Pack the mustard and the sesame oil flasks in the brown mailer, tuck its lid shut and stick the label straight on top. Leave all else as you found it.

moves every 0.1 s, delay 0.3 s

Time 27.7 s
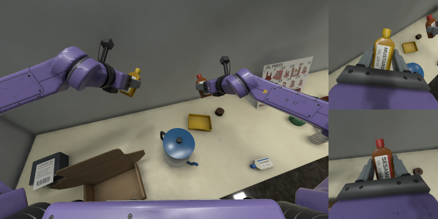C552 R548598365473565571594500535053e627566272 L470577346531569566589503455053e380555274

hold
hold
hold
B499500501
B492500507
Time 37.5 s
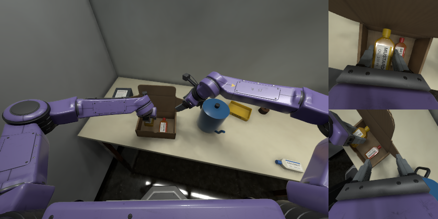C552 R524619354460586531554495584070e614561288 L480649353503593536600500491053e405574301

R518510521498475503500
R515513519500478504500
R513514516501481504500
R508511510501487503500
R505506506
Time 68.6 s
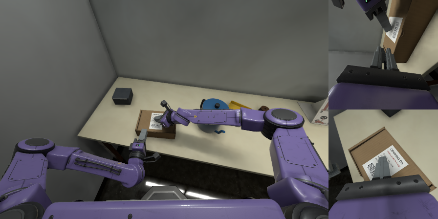C552 R488653352436567538551500586000e596585301 L475643327509521597498598479013e392602284

R498506476
R498510485
R499509493
hold
R500498499
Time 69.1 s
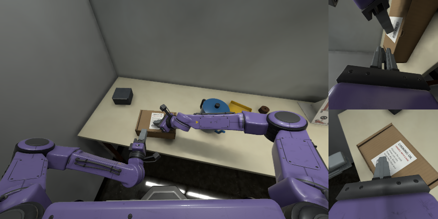C552 R488652344436567538551500586000e598587300 L475643327509521597498598479013e392602284

R500493500
R500487500
R500484500
R500488499
R500493500
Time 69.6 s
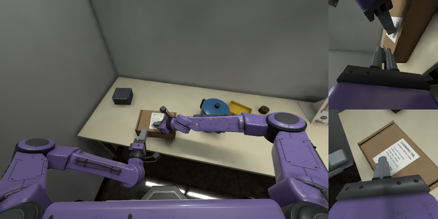C552 R487653342436567538551500586000e598588299 L475643327509521597498598479013e392602284

hold
hold
hold
hold
R505490497500500500540 L499499492500500500540
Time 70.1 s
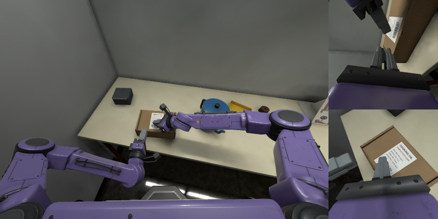C552 R487648342436567538551500586000e599585300 L475643327509521597498598479013e392602284

R511480493500500500540 L499497485500500500540
R519466489500500500540 L498496479500500500538
R523458486500500500532 L499495479
R522459486 L499497485e497506493
R518466489 L499498492
R511479493
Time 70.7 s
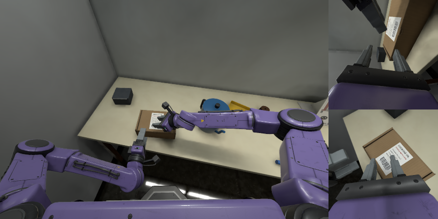C552 R490643341436567538551500586040e602581298 L475643324509521597498598479060e392603283

R506489497
hold
hold
hold
hold
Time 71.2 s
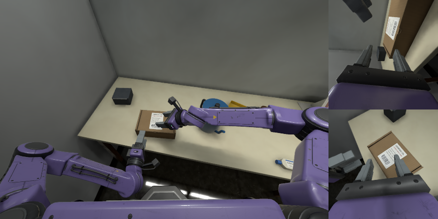C552 R497631337436567538551500586060e610574293 L475642320509521597498598479060e391604281

hold
hold
hold
hold
hold
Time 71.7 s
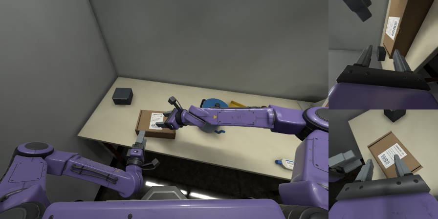C552 R497631337436567538551500586060e610573293 L475642320509521597498598479060e391604281

hold
hold
hold
hold
hold
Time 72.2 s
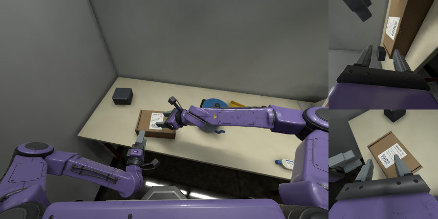C552 R497631337436567538551500586060e610573293 L475642320509521597498598479060e391604281

done
